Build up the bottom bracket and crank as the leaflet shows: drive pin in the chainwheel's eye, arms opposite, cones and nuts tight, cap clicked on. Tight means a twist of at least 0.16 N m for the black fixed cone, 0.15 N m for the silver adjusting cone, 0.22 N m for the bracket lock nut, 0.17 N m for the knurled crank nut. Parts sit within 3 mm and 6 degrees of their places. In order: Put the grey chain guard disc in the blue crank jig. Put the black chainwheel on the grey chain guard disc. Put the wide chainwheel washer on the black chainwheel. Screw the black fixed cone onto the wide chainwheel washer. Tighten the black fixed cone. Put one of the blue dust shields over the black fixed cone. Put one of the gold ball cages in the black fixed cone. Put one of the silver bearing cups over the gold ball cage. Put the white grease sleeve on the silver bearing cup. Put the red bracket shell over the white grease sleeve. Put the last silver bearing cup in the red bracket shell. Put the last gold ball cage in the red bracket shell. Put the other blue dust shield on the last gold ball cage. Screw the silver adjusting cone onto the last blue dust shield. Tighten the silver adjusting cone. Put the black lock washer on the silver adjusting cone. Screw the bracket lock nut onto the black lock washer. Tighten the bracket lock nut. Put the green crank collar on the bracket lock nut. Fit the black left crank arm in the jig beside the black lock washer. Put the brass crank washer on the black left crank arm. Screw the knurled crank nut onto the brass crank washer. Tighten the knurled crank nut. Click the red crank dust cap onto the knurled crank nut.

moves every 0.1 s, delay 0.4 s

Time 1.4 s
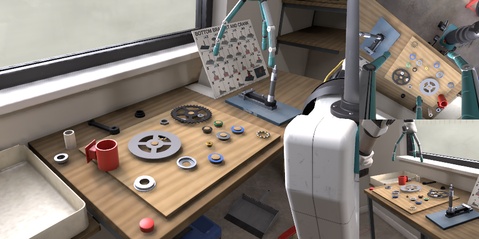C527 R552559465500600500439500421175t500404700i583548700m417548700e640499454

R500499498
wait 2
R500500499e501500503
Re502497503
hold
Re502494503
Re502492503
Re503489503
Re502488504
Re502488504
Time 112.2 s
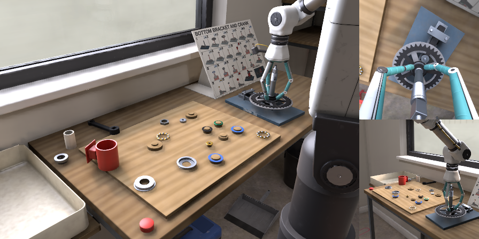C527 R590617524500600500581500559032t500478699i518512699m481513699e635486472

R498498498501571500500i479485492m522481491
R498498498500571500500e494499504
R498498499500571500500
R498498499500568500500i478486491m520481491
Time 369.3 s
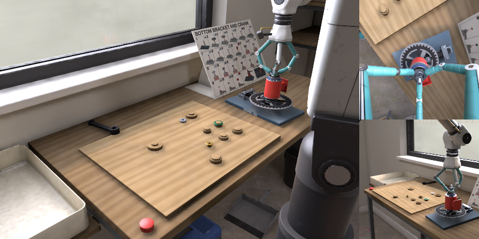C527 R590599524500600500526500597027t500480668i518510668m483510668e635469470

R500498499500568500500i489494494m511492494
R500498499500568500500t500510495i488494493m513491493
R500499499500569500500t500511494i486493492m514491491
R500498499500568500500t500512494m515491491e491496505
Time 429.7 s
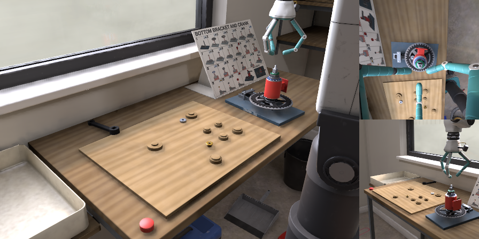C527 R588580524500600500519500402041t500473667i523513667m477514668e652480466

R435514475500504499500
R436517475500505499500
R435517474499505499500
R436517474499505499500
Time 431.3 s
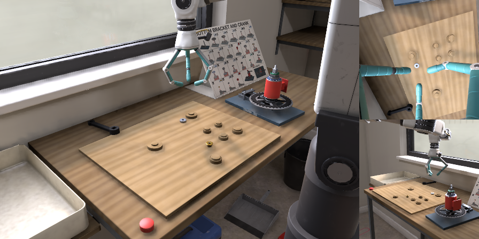C527 R510599497505600497498497400044t500472667i525514667m476514668e593509489

R437517475500505500500
R437517475500505500500
R437518475500504500500
R438519475500504500500
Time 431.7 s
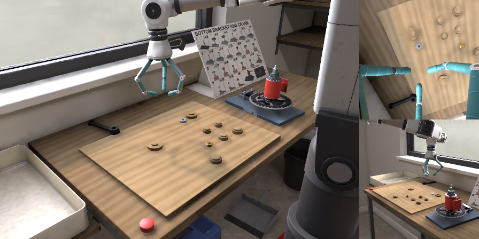C527 R486606488507600496492496400044t500472667i525514667m476514668e571515486

R443523477
R451525480501502501500
R466526485
R481525491
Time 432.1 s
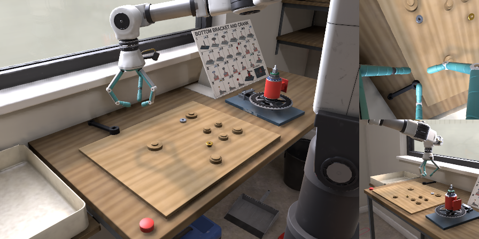C527 R465613481508600494486495401044t500472667i525514667m476514668e549520478

R493517496
hold
hold
R501500498
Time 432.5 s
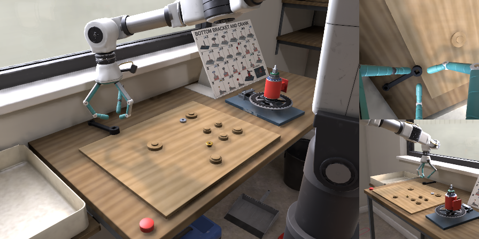C527 R449621475508600494484495401044t500472667i525514667m476514668e530524464

hold
hold
hold
hold
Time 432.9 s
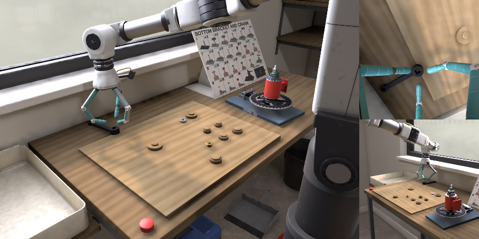C527 R448625475507600494484496401044t500472667i525514667m476514668e527526461

R502498498
hold
hold
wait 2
R501505500499500500500
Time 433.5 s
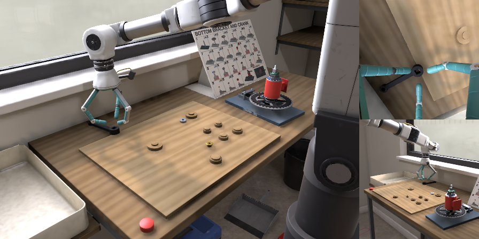C527 R448625475507600495484496401044t500472667i525514667m476514668e527526461

R500511501497499501500
R500516501
R500516500
R501514499
R502512498
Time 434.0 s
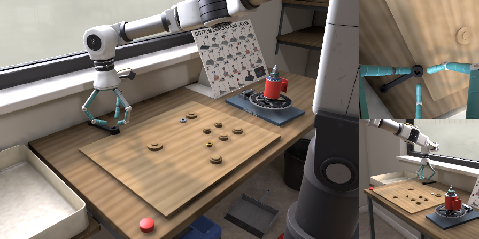C527 R448626475507600494484495401044t500472667i525514667m476514668e527526461

R502508498
hold
hold
hold
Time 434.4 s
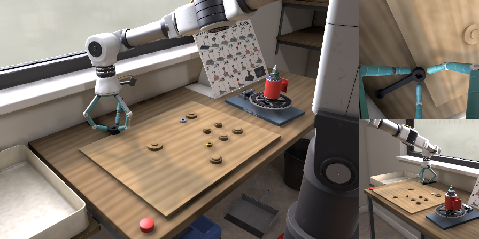C527 R448631475506599492485493401044t500472667i525514667m476514668e525528458

R501498498
hold
Rt500505500i496498500m505497500
hold
Rt500505500i496498500m505497500
Rt500505500i496498500m505497500
Rt500505500i496498500m500500499
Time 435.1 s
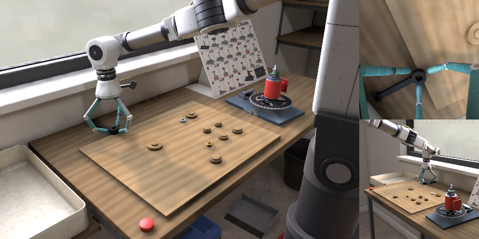C527 R448633475506599492485493401044t500472667i525514667m476514668e525529457

Rt500505500i496498500
Rt500503498i497498498m505497497
Rt500507495i492495495m512493494
Rt500511493i487492492m517490492
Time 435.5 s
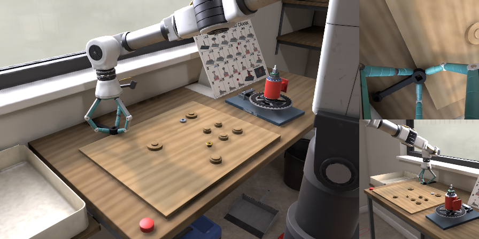C527 R448633475506599492485493401032t500478667i520511667m481511668e525529456

Ri487493493m515491493
Rt500510495
hold
Ri487494493m515491492
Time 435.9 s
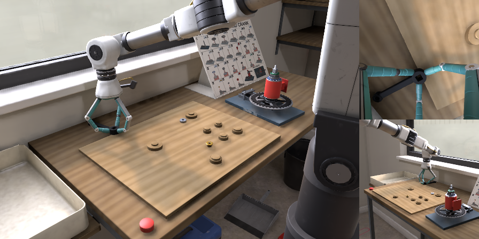C527 R448633475506599492485493401028t500481667i518510667m482511667e525529456

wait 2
R501491499
R501483500
R502472501501500501500
R507464502
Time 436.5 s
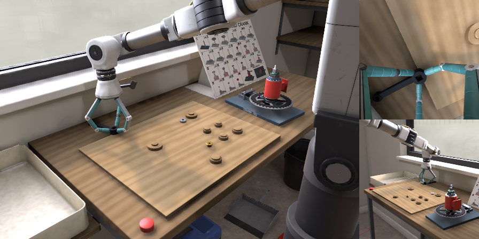C527 R448633475506599492485493401027t500482666i518510667m482511667e525529456

R519461506i487493494m517491491
R533461511t500512493i485492492m519490489
R548464516501499501500t500513492i483491491m520489488
R558466519500497501500t500514492i482491490m521489487
